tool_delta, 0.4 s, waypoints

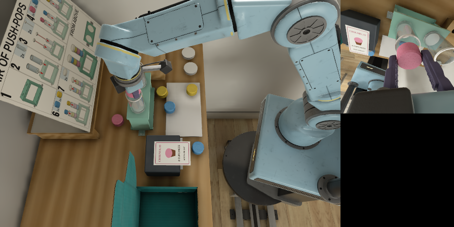R -108 574 310, 0 100 0, -49 0 87, 38. Base. Camera 813, -2 92 40, 100 2 0

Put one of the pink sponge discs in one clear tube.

R501501507499499500497 B500500500
